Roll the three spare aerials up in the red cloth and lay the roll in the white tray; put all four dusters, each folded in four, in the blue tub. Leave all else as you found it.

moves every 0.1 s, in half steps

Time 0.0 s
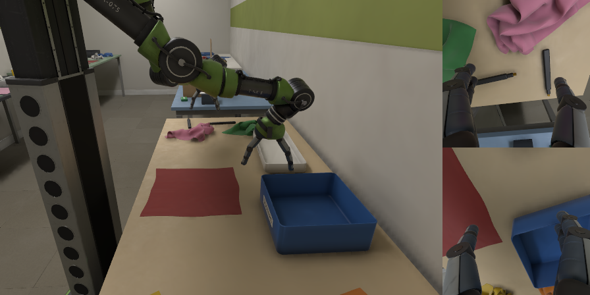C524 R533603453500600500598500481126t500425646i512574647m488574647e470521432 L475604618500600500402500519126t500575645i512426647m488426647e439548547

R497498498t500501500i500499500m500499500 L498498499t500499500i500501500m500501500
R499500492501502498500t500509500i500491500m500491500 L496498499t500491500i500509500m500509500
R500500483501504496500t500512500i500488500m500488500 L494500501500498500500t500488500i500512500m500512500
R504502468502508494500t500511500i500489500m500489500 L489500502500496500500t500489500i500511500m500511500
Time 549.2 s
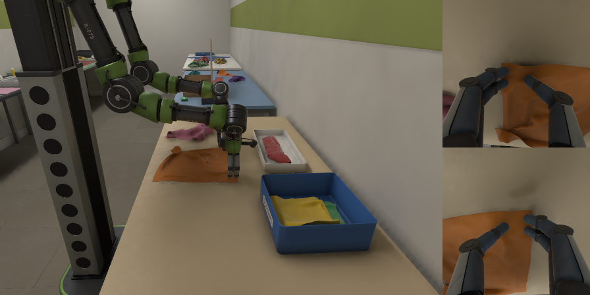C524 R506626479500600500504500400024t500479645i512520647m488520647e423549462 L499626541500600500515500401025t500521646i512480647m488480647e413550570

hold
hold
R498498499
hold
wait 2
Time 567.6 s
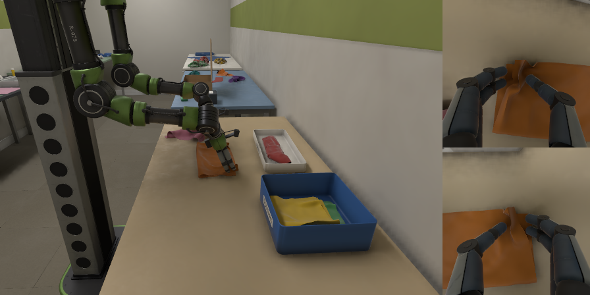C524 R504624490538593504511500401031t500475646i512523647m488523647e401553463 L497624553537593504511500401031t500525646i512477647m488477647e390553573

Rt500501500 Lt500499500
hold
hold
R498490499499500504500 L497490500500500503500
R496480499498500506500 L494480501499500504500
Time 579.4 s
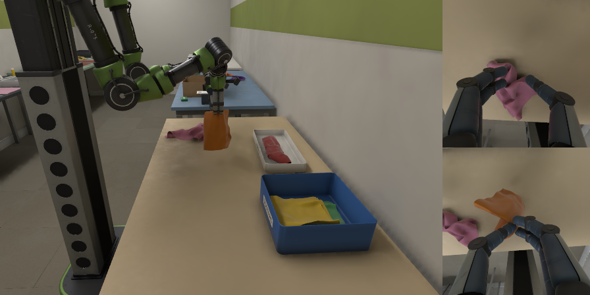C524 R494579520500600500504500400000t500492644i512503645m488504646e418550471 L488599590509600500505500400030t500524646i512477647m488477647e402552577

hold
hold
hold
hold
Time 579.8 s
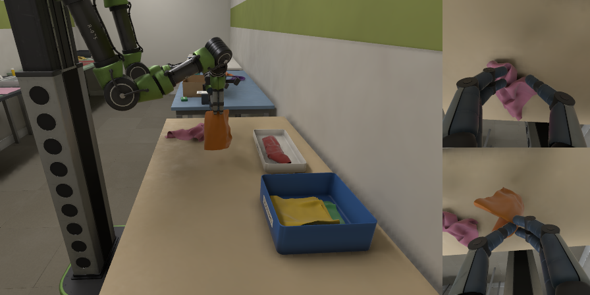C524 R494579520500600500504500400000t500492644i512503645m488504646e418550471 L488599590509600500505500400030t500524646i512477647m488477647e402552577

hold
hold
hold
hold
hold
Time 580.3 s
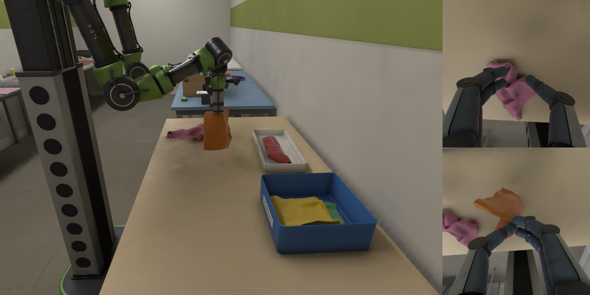C524 R494579520500600500504500400000t500492644i512503645m488504646e418550471 L488599590509600500505500400030t500524646i512477647m488477647e402552577

hold
hold
hold
R506498495
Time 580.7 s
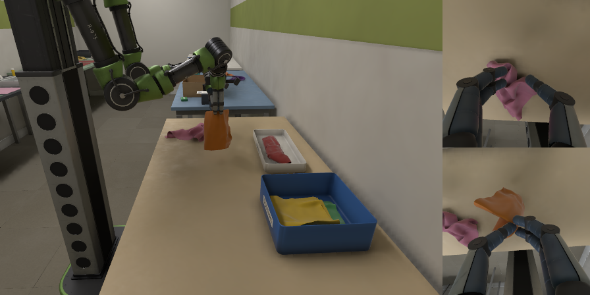C524 R494579520500600500504500400000t500492644i512503645m488504646e418550471 L488599590509600500505500400030t500524646i512477647m488477647e402552577

R514498491
R525496486
R534496481
R546494475
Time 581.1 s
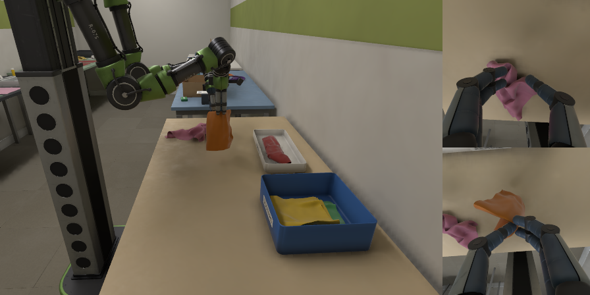C524 R497579518500600500504500400000t500492644i512503645m488504646e420549471 L488599590509600500505500400030t500524646i512477647m488477647e402552577

R556494469
R564494465
R569494462
R572494461
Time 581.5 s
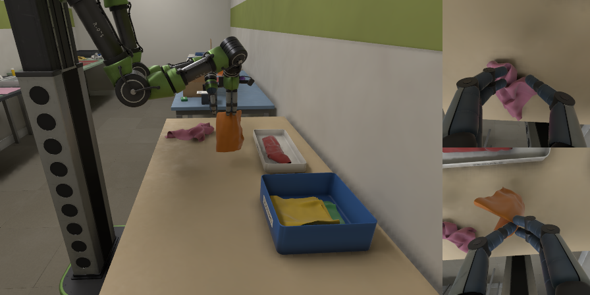C524 R507578513500600500504500400000t500492644i512503645m488504646e428547472 L488599590509600500505500400030t500524646i512477647m488477647e402552577

R572494461
R573492460
R572492461
R568492463
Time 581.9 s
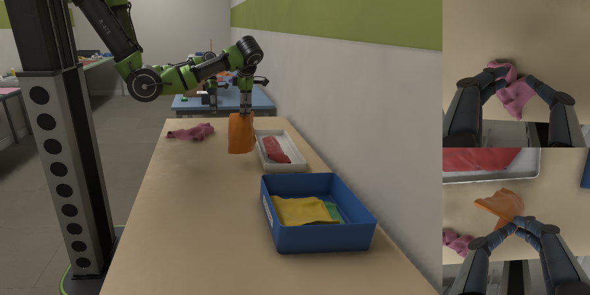C524 R520578507500600500504500400000t500492644i512503645m488504646e438542471 L488599590509600500505500400030t500524646i512477647m488477647e402552577

R562494467
R552494471
R542496477
R532496481
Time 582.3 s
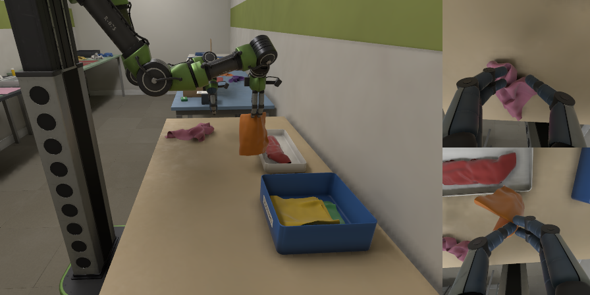C524 R529577502500600500504500400000t500492644i512503645m488504646e446538470 L488599590509600500505500400030t500524646i512477647m488477647e402552577

R522496487
R512496491
R506496495
hold
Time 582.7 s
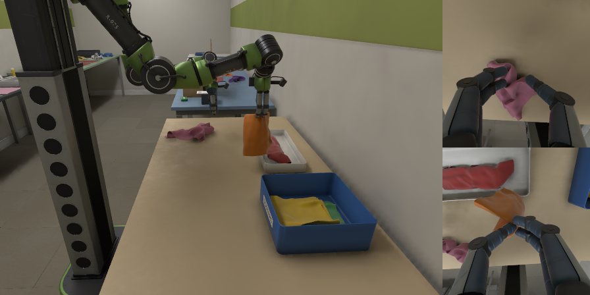C524 R532577500500600500504500400000t500492644i512503645m488504646e449536470 L488599590509600500505500400030t500524646i512477647m488477647e402552577

hold
hold
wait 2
B503496500
B509485500
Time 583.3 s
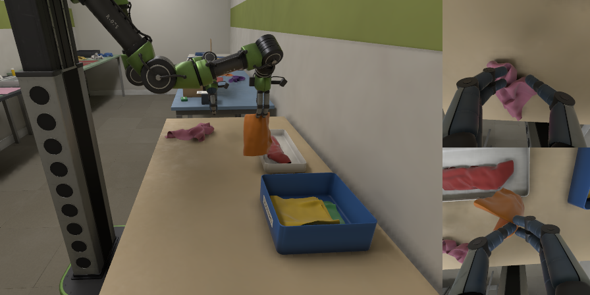C524 R533577500500600500504500400000t500492644i512503645m488504646e449536470 L488599589509600500505500400030t500524646i512477647m488477647e402552576

B516472500
B523461500
B528453500
R502502491502500501500 B530450500
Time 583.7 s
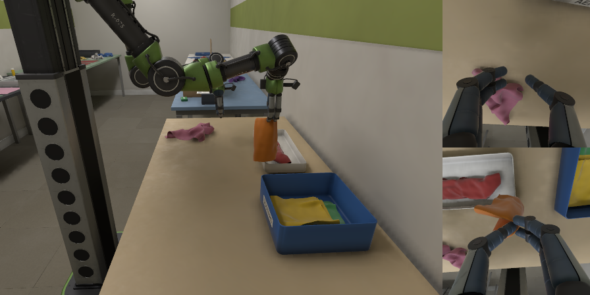C524 R543577485500600500504500400000t500492644i512503645m488504646e459536454 L498599574509600500505500400030t500524646i512477647m488477647e412552561

B529451500
B525457500
B520467500
B513479500
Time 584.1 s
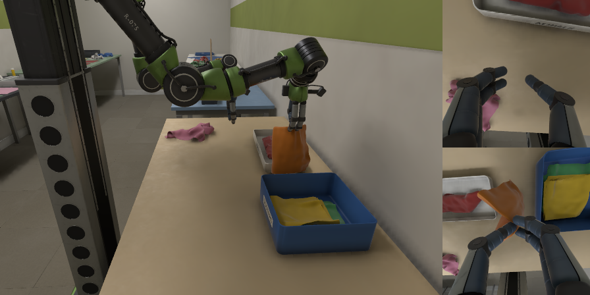C524 R555577465500600501504501400000t500492644i512503645m488504646e471536436 L511599555508600501505500400030t500524646i512477647m488477647e424552543

B505491500
hold
hold
hold
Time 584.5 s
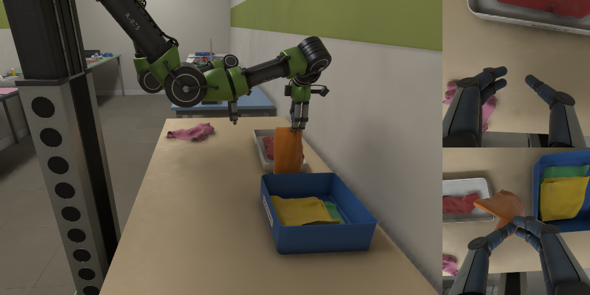C524 R555577464500600500504500400000t500492644i512503645m488504646e472536434 L511599554509600500505500400030t500524646i512477647m488477647e425552540

hold
hold
hold
hold
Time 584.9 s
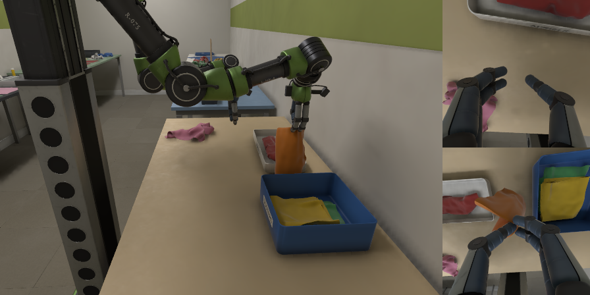C524 R556577464500600500504500400000t500492644i512503645m488504646e472536434 L512599553508600500505500400030t500524646i512477647m488477647e426552541

hold
hold
hold
hold
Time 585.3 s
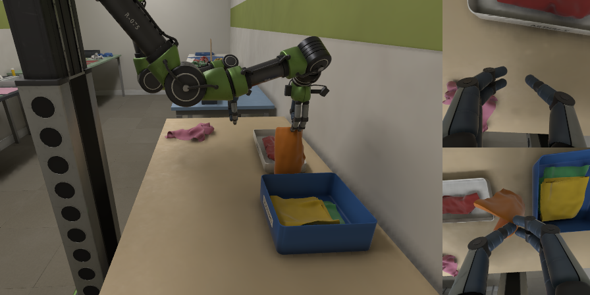C524 R556577464500600500504500400000t500492644i512503645m488504646e472536434 L512599554509600500505500400030t500524646i512477647m488477647e425552540

hold
hold
hold
hold
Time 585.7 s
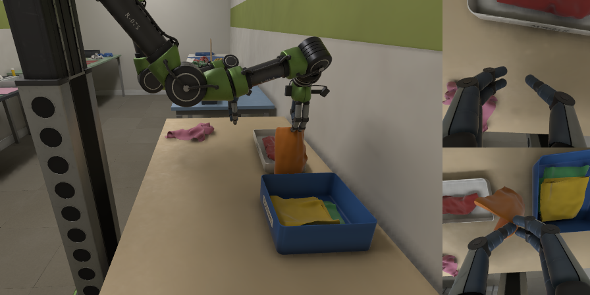C524 R556577464500600500504500400000t500492644i512503645m488504646e472536434 L512599553509600500505500400030t500524646i512477647m488477647e425552540

hold
hold
hold
hold
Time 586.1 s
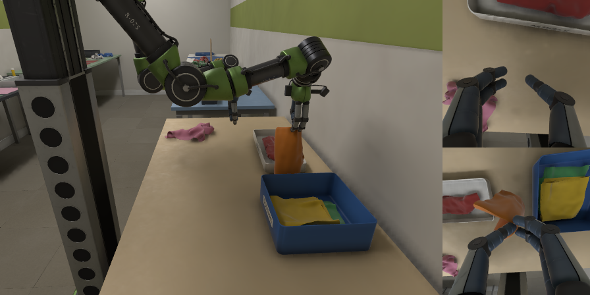C524 R556577464500600500504500400000t500492644i512503645m488504646e472536434 L512599554509600500505500400030t500524646i512477647m488477647e425552540

hold
hold
hold
hold
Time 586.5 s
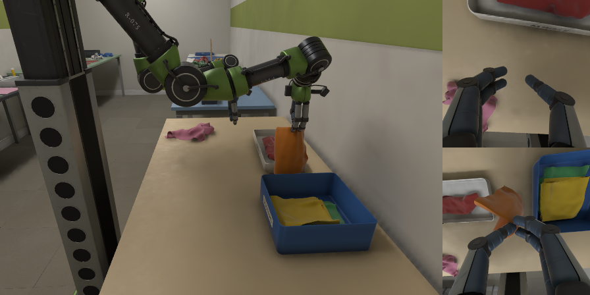C524 R556577464500600500504500400000t500492644i512503645m488504646e472536434 L512599554509600500505500400030t500524646i512477647m488477647e425552540

hold
hold
hold
hold
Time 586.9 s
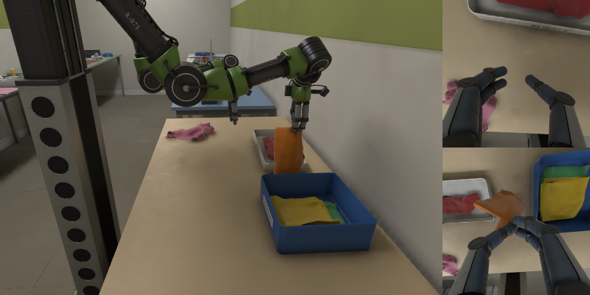C524 R556577464500600500504500400000t500492644i512503645m488504646e472536434 L512599554509600500505500400030t500524646i512477647m488477647e425552540

hold
hold
hold
hold
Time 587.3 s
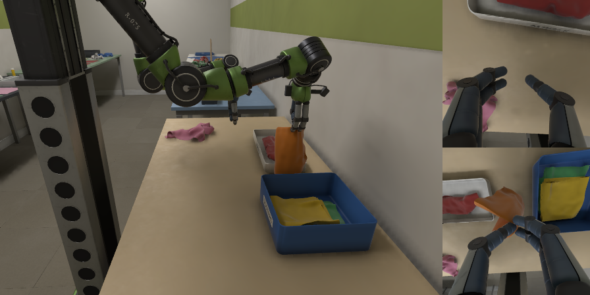C524 R556577464500600500504500400000t500492644i512503645m488504646e472536434 L512599554509600500505500400030t500524646i512477647m488477647e425552540

hold
hold
hold
hold
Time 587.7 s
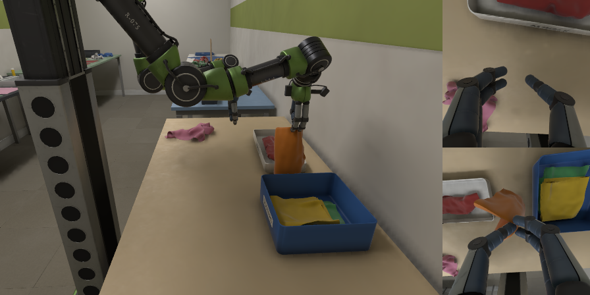C524 R556577464500600500504500400000t500492644i512503645m488504646e472536434 L512599554509600500505500400030t500524646i512477647m488477647e425552540

hold
hold
hold
hold
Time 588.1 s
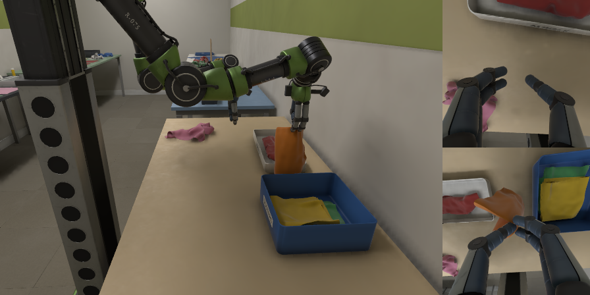C524 R556577464500600500504500400000t500492644i512503645m488504646e472536434 L512599554509600500505500400030t500524646i512477647m488477647e425552540

hold
hold
hold
hold
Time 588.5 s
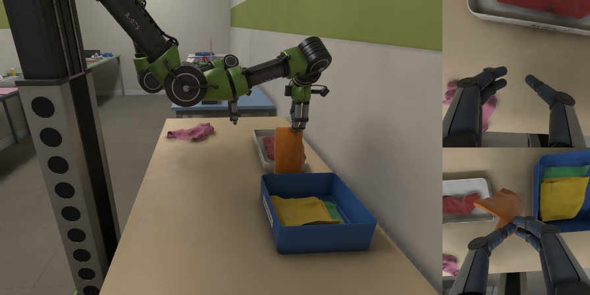C524 R556577464500600500504500400000t500492644i512503645m488504646e472536434 L512599554509600500505500400030t500524646i512477647m488477647e425552540

hold
hold
hold
R498502496
R498504489
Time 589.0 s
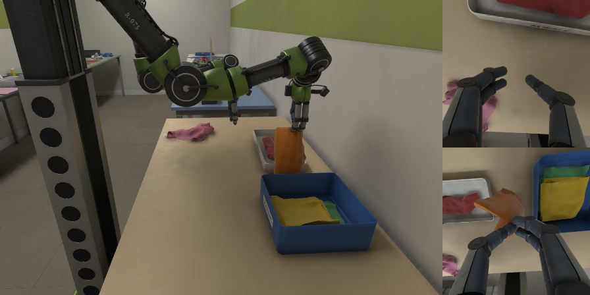C524 R556577464500600500504500400000t500492644i512503645m488504646e472536434 L512599554509600500505500400030t500524646i512477647m488477647e425552540

R499510482
R499512474
R500518470
R500522463
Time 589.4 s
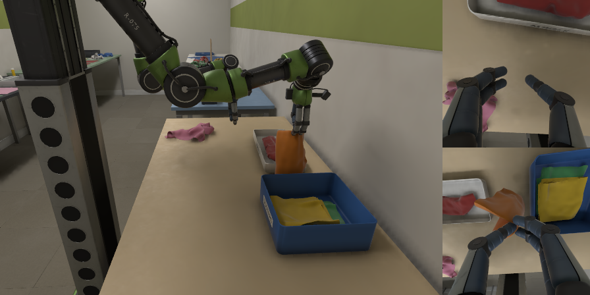C524 R556579460500600500504500400000t500492644i512503645m488504646e472537432 L512599554509600500505500400030t500524646i512477647m488477647e425552540

R501526458
R502528454
R503528452
R502528451
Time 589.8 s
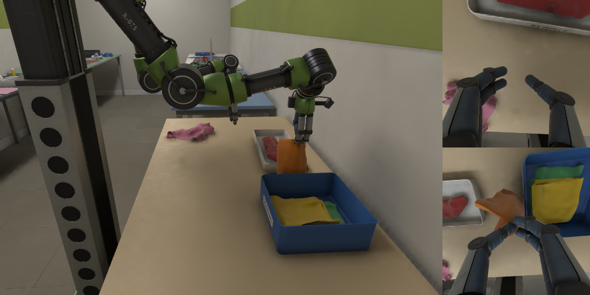C524 R557584453500600500504500400000t500492644i512503645m488504646e472537430 L512599554509600500505500400030t500524646i512477647m488477647e425552540

R502528451
R502528451
R502530451
R502530451
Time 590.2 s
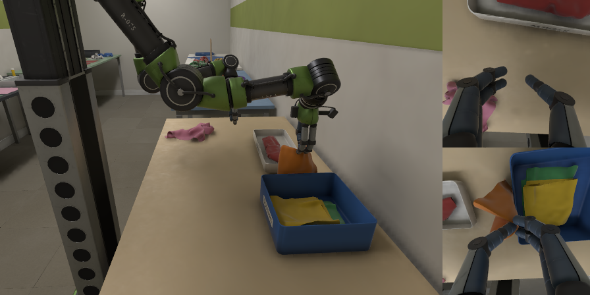C524 R558589445500600500504500400000t500492644i512503645m488504646e472537427 L512599554509600500505500400030t500524646i512477647m488477647e425552540

R502530451
R501530453
R499530452
R499530452
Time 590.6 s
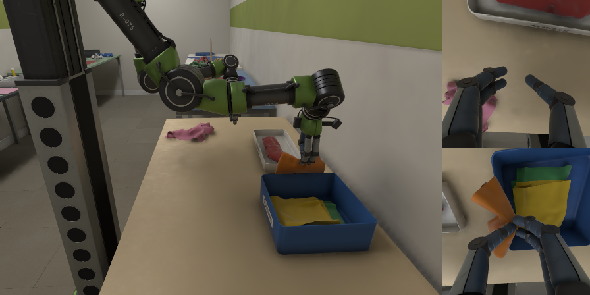C524 R558594438500600500504500400000t500492644i512503645m488504646e472537424 L512599553509600500505500400030t500524646i512477647m488477647e425552540

R499530452
R501528453
R500528450
R500528450
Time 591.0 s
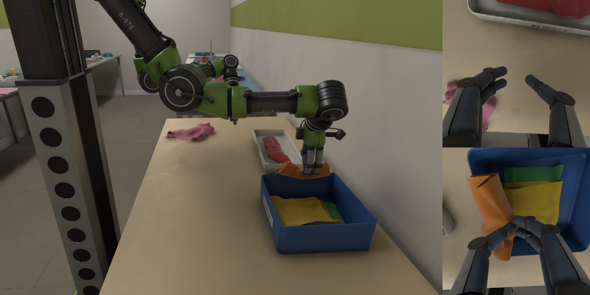C524 R558599430500600500504500400000t500492644i512503645m488504646e473536421 L512599553509600500505500400030t500524646i512477647m488477647e425552540

R500524447
R500520447
R501516446
R501516446
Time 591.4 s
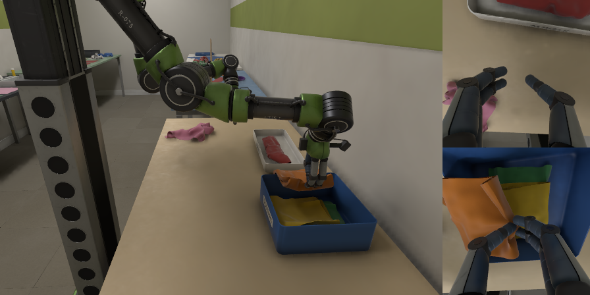C524 R559603421500600500504500400000t500492644i512503645m488504646e475534417 L512599553509600500505500400030t500524646i512477647m488477647e425552540

R501514446
R501514446
R500518447
R499524452
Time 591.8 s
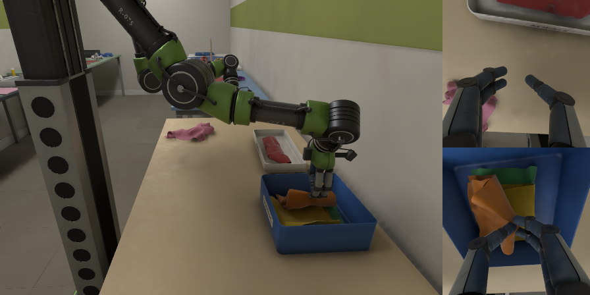C524 R559606412500600500504500400000t500492644i512503645m488504646e477532413 L512599553509600500505500400030t500524646i512477647m488477647e425552540

R498528459
R498530466
R498528473
R498524479
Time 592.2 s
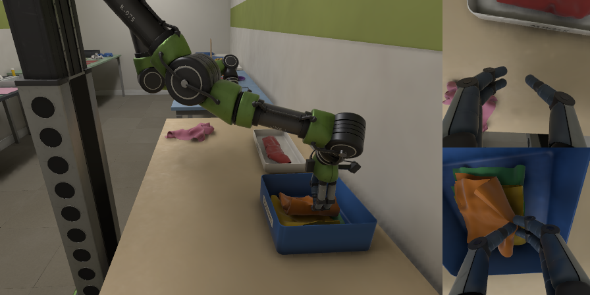C524 R559611406500600500504500400000t500492644i512503645m488504646e481528410 L512599553509600500505500400030t500524646i512477647m488477647e425552540

R498518486
R499512492
R498508496
hold
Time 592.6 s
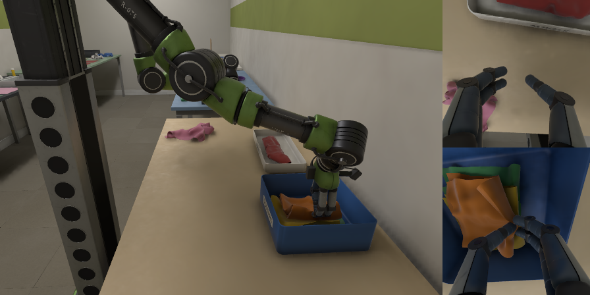C524 R559614404500600500504500400000t500492644i512503645m488504646e483526408 L512599553509600500505500400030t500524646i512477647m488477647e425552540

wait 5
R497496500
hold
hold
hold
hold
R496498502500502500500
R497498500500506500500
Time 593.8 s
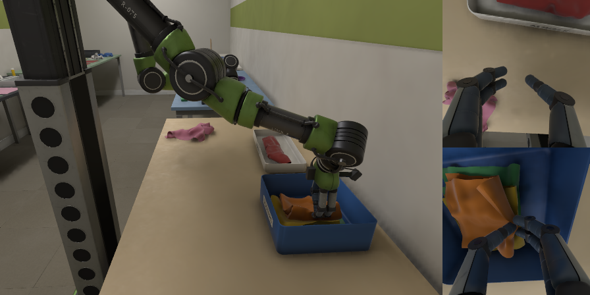C524 R559614404500600500504500400000t500492644i512503645m488504646e483526408 L512599553509600500505500400030t500524646i512477647m488477647e425552540

R497498500500510500500
R497496500500514500500
R496498499500518500500
R496498499500520500500
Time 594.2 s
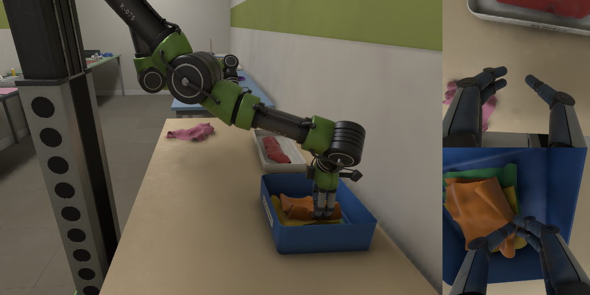C524 R559614404500600500496500400000t500492644i512503645m488504646e481528408 L512599553509600500505500400030t500524646i512477647m488477647e425552540

R497498498498524499500
R498498499498526499500
R497498498500526500500
R500496497501526498500t500525485
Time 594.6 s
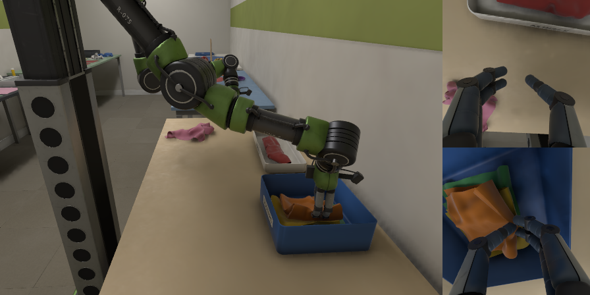C524 R559614403500600500482500402000t500492644i512503645m488504646e478531409 L512599553509600500505500400030t500524646i512477647m488477647e425552540

R497498498501528498500
R497498498500528500500
R497498498500526500500
R498498499500522500500
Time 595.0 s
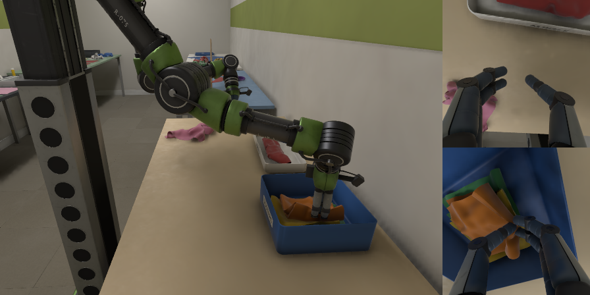C524 R559614403500600500467500406000t500492644i512503645m488504646e474534410 L512599553509600500505500400030t500524646i512477647m488477647e425552540

R498498499500520500500
R498498499500516500500
R498498499500512500500
R498498499498508499500
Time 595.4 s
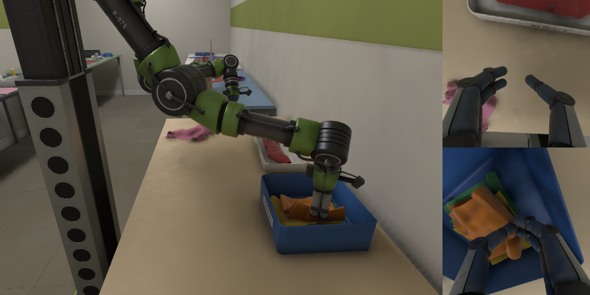C524 R559614403500600500459500409000t500492644i512503645m488504646e472535410 L512599553509600500505500400030t500524646i512477647m488477647e425552540

R497498500498506499500
hold
hold
hold
R497498498i500482490m500480489
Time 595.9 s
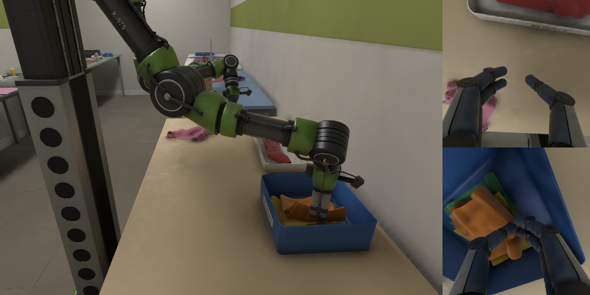C524 R559614403500600500457500410000t500492644i512503645m488504646e471536411 L512599553509600500505500400030t500524646i512477647m488477647e425552540

R496498495t500516490i500490494m500488493
R495498494t500500497i500505499m500504498
R493498492t500488501i500516501m500515501
R493498492t500486502i500518502m500518501
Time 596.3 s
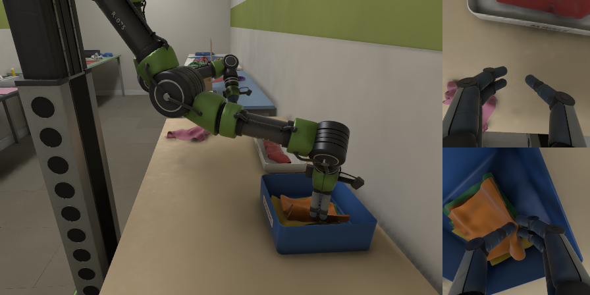C524 R559614401500600500457500410007t500487644i512511645m488511646e471536410 L512599553509600500505500400030t500524646i512477647m488477647e425552540

R493498492t500487503i500515502
R495498494t500494501i500507501m500507501
R495498494t500499500i500502500m500502500
hold
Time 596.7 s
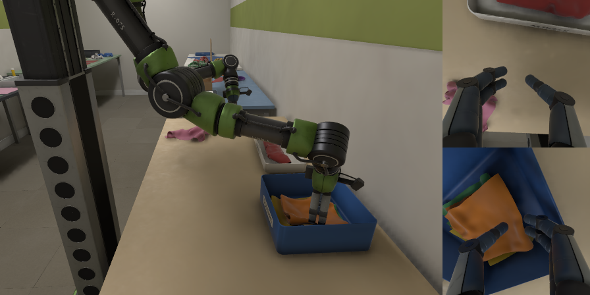C524 R558614400500600500457500410026t500478645i512521647m488521647e471536410 L512599553509600500505500400030t500524646i512477647m488477647e425552540

Ri500499500m500499500
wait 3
R497492500
R497486500
R497476500500498500500
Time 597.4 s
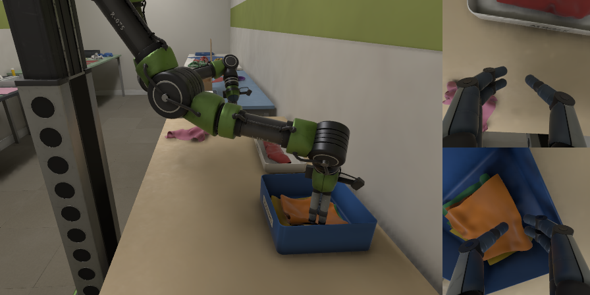C524 R558613400500600500457500410025t500478645i512520647m488520647e470536410 L512599553509600500505500400030t500524646i512477647m488477647e425552540

R497468500500496500500
R500456500500496500500
R499448502502494501500
R498442506500490500500
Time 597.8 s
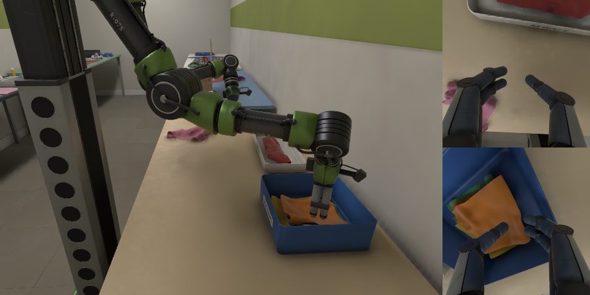C524 R558607400500600500459500409025t500478645i512520647m488520647e469537410 L512599553509600500505500400030t500524646i512477647m488477647e425552540

R497442510500486500500
R496444515500482500500
R497448518500480500500
R497450520500478500500
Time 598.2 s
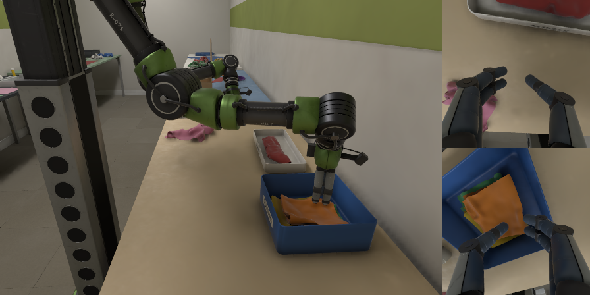C524 R558598402500600500467500405025t500478645i512520647m488520647e469537411 L512599553509600500505500400030t500524646i512477647m488477647e425552540

R496452522500478500500
R496456519500478500500
R495460516500480500500
R496466515502484501500
